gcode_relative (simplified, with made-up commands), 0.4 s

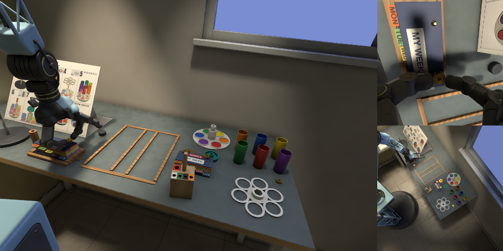R 627 152 853, 17 -5 -98, 92 -35 18, 16, tips 0 -22 157, 30 114 166, 0 17 160, -30 110 169. Camera 55 -239 1268, 88 -4 -48, 1 -100 9

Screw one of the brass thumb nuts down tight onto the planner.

G91 G1 X-2.0 Y-0.4 Z-0.3 A2.0 B3.9 C-44.5 S12.1
